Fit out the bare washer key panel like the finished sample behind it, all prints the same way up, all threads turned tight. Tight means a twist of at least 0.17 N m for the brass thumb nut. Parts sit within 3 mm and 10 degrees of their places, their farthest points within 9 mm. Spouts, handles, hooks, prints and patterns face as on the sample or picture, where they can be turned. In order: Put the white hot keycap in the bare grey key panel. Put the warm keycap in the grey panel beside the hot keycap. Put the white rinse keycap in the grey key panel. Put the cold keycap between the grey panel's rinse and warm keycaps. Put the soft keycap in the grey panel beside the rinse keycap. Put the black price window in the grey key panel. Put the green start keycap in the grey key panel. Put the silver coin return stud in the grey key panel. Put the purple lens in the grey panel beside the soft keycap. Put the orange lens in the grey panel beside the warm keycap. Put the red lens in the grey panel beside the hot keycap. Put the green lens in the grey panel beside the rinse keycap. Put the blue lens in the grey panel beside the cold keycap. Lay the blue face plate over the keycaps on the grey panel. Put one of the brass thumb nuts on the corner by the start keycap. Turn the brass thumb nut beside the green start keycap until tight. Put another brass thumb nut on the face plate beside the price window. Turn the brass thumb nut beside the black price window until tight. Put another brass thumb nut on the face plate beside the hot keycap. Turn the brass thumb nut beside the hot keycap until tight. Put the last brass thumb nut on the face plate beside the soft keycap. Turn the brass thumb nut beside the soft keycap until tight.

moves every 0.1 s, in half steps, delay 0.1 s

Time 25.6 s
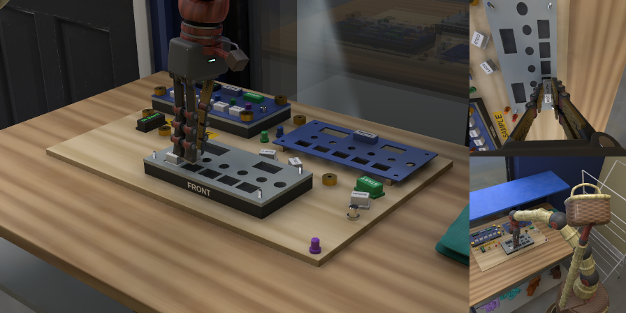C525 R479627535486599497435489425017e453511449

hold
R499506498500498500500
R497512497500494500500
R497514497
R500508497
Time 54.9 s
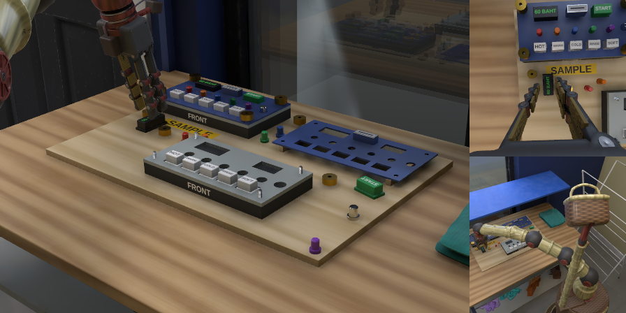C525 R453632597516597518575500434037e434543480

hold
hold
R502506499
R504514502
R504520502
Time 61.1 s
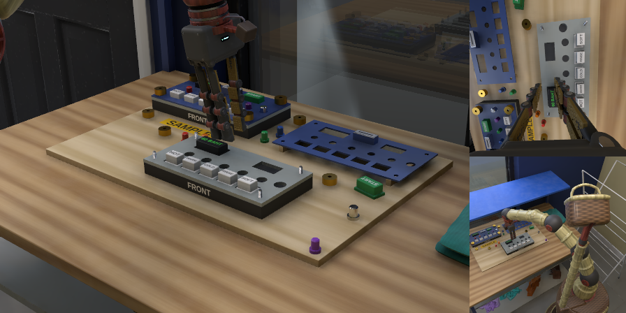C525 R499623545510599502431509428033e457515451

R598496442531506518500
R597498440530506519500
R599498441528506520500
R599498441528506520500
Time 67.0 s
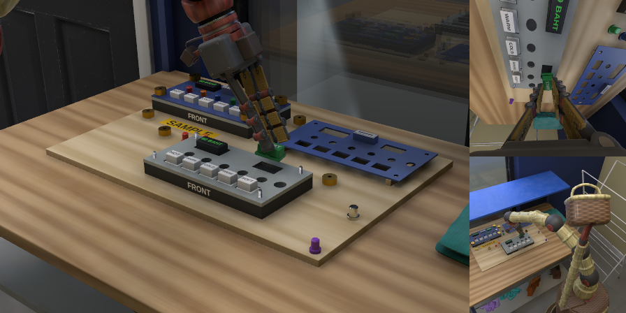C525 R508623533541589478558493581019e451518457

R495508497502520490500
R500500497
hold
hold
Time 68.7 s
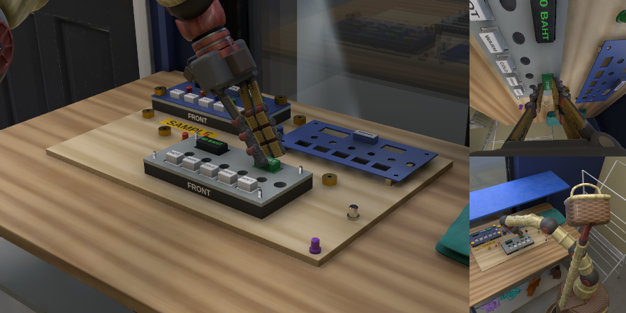C525 R508630533540586469565497576019e452526464

hold
hold
R500498497500500500510
R500498497500500500506
hold
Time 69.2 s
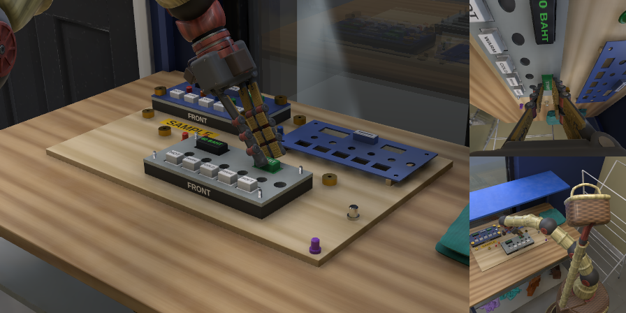C525 R508630533541586468566497575019e452526464

hold
hold
hold
R499494498
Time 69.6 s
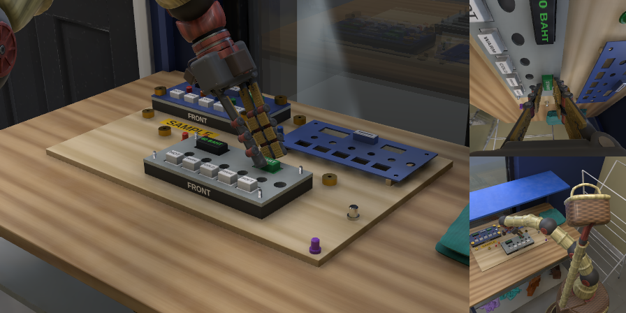C525 R508630533541586468565497576025e452526464

R496488501
R496482501
R505472490505500506500
R520468475510500512500
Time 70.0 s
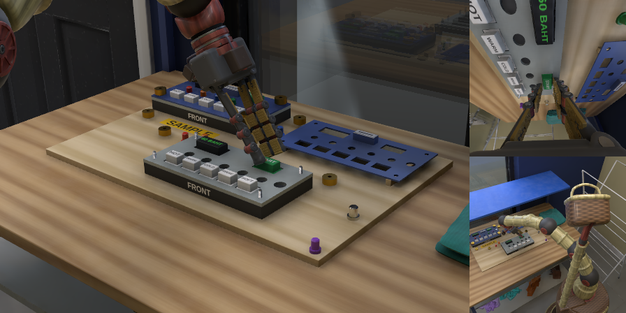C525 R507628534540586468565497576025e451526464

R546472452516500518500
R561484436518498524500
R570492429521498527500
R572492427521500527500
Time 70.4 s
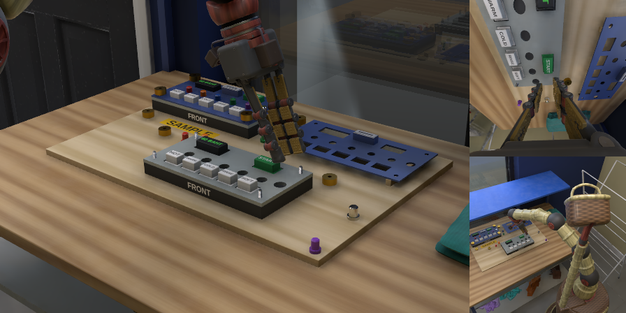C525 R519624523526594480565498576025e459515450

R572494427521500527500
R570498429521500527500
R570506429519498526500
R567512431520500523500
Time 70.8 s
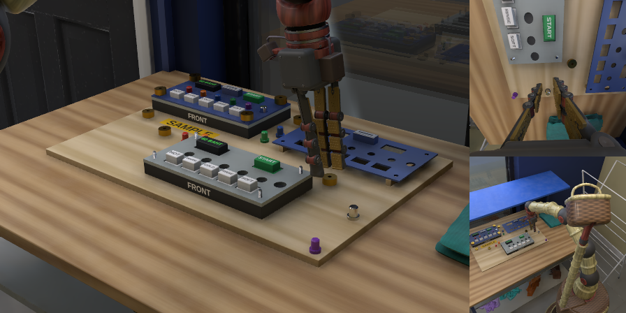C525 R533624509508600494565500576025e470511437

R545528451513500515500
R523538475507500508500
R503536495
R499524498500500500500
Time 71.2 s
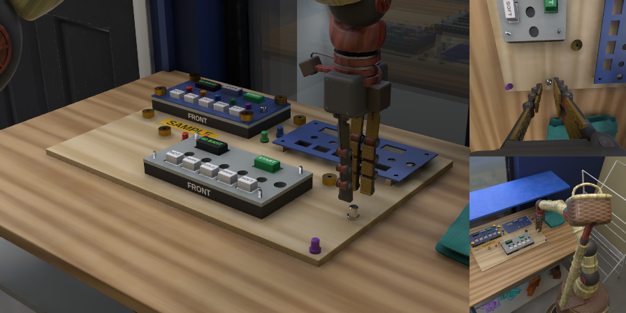C525 R540632503500600500565500576025e476513434

hold
R499500496
hold
hold
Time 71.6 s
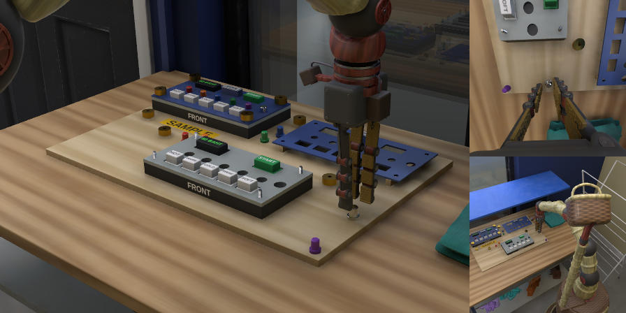C525 R540633502500600500565500576025e477513435

hold
R500506497
R502516499
R502522499
R500516500
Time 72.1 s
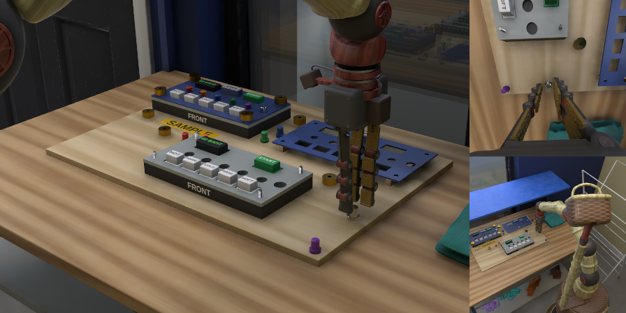C525 R540636503500600500565500576025e478515436

R499508498
hold
R499496496
R499496496500500500483
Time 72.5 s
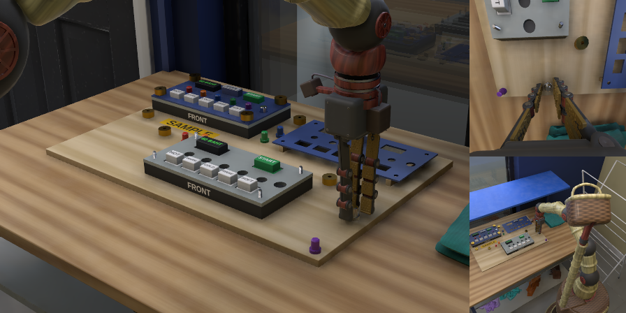C525 R540638503500600500565500576025e478515436

hold
hold
hold
hold
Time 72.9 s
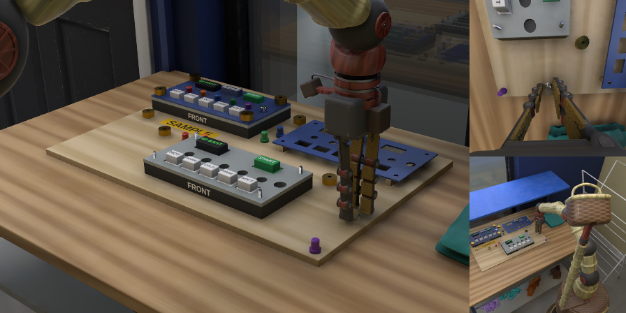C525 R540638503500600500565500576017e478515436

hold
hold
hold
R499494498500500500496
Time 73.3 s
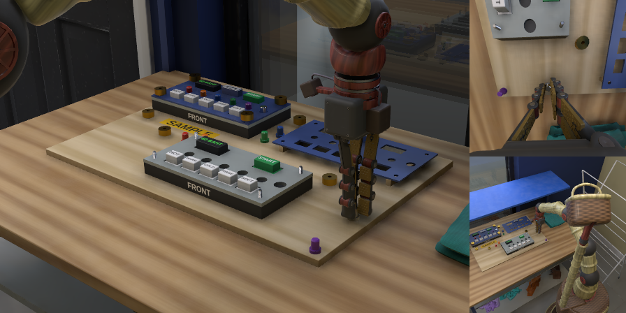C525 R540638503500600500565500576011e478515436

R499488498
R496478501
R475466511499500498500
R450460525496500495500
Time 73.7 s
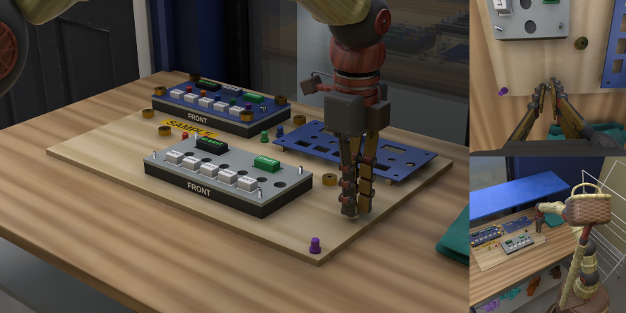C525 R539635503500600500565500576011e476514436

R426462537493500492500
R413468543492500491500
R412476545492500491500
R419478544493500492500
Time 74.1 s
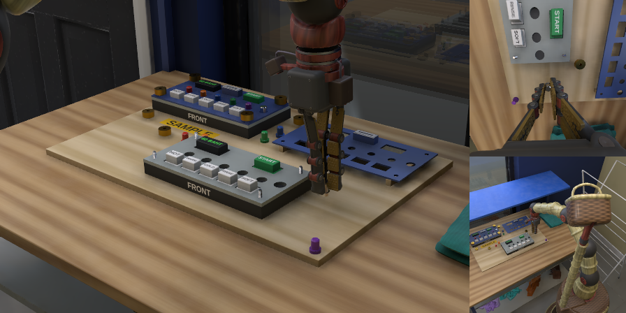C525 R524629511506600495565500576011e466510439

R438484532496500495500
R459490520
R481494506500502500500
hold
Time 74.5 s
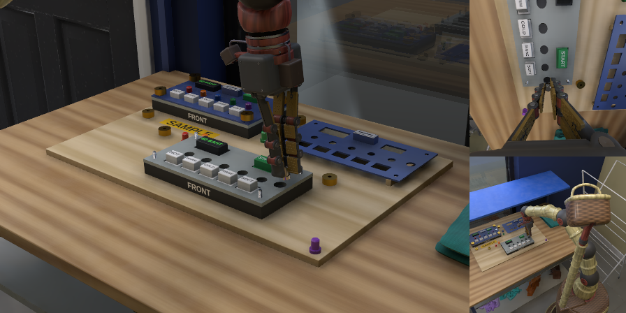C525 R513627517509599492565500576011e461509441

R500496497500500500500
hold
hold
R497504500
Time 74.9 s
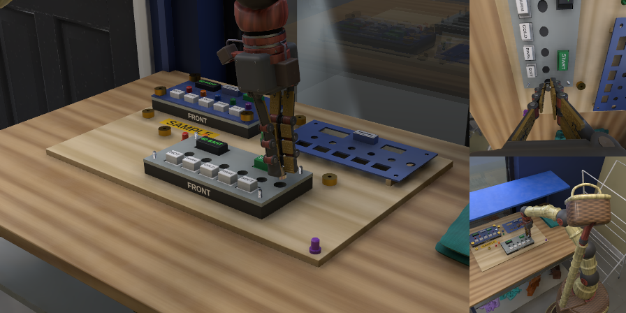C525 R513627517509599492565500576011e461509441

R497514500
R497516500
R499510498
R497502500
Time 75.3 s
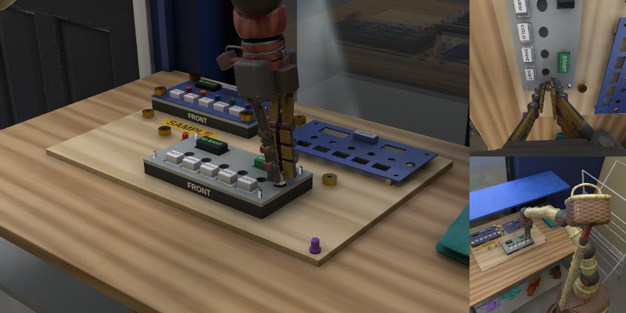C525 R513630518509599492565500576011e461511442

hold
R497498500503500503500
R499500498507500508500
R500502497509500511500
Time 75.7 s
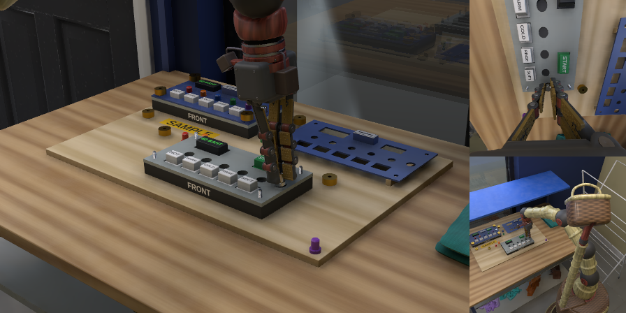C525 R513630518507600494565500576011e462511442

R502504496509500511500
hold
hold
R497496497502500499500
